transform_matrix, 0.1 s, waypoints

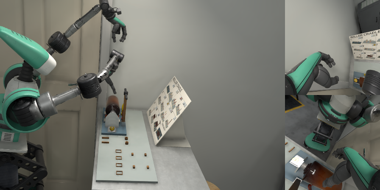R 499 28 1047, 24 -11 -97, -93 27 -26, 90, tips 15 -6 124, 21 99 126, 4 99 126, -13 100 122, -27 99 105. L 591 140 1330, 0 0 -100, -93 -37 0, 37, tips 15 -21 124, 24 -73 125, 6 -73 125, -10 -40 66, -22 -39 59. Base. Camera 31 -1465 1648, 40 85 -35, 92 -39 10
right matrix: -0.289 -0.928 0.237 0.499 -0.957 0.270 -0.108 0.028 0.037 -0.258 -0.965 1.047; gripper: 0.090; thumb: 0.015 -0.006 0.124; index: 0.021 0.099 0.126; middle: 0.004 0.099 0.126; ring: -0.013 0.100 0.122; little: -0.027 0.099 0.105
left matrix: 0.374 -0.927 0.001 0.591 -0.927 -0.374 -0.001 0.140 0.001 -0.001 -1.000 1.330; gripper: 0.037; thumb: 0.015 -0.021 0.124; index: 0.024 -0.073 0.125; middle: 0.006 -0.073 0.125; ring: -0.010 -0.040 0.066; little: -0.022 -0.039 0.059
base: 0.000 0.000 0.000

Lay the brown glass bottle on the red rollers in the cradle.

done
